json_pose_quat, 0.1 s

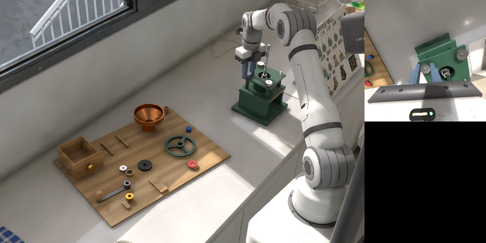R 601 -385 178, -2 -1 -100, -24 -97 1, 25. Base. Camera -281 953 1233, 52 -57 -64, -73 -69 2
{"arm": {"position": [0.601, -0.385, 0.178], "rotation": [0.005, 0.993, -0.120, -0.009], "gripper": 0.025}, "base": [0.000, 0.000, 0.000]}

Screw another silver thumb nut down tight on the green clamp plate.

{"arm": {"position": [0.600, -0.385, 0.176], "rotation": [0.007, 1.000, 0.006, -0.008], "gripper": 0.040}}
